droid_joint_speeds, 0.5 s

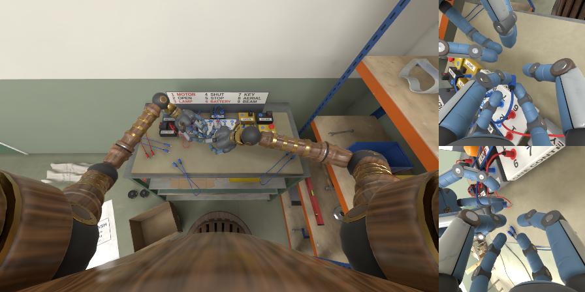R joints 56 56 -115 123 36 -46 -118, 557 46 180, 34 62 -70, -86 -10 -51, 33, tips 0 -27 178, 26 0 179, 0 26 179, -27 0 179. L joints 53 41 -77 90 85 -89 6, 616 97 161, -22 -67 -71, -92 38 -8, 58, tips 0 39 179, 14 0 180, 0 -39 179, -14 0 180. Torso joints 571. Base. Head 0 60. Camera 103 0 918, 50 0 -87, 0 -100 0

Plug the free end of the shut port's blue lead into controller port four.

[0.00, 0.00, 0.00, 0.00, 0.00, 0.00, 0.00, 0.83, 0.000, 0.000, 0.000, 0.000, 0.000, 0.000, 0.000, 0.000, 0.000, 0.000, 0.000, 0.000, 0.00, 0.00, 0.00, 0.00, 0.00, 0.00, 0.00, 0.83, 0.000, -0.033, 0.006, 0.013, 0.000, 0.005, 0.000, 0.023, 0.002, -0.015, 0.000, 0.007, 0.000, 0.000, 0.000, 0.000, 0.00, 0.00]
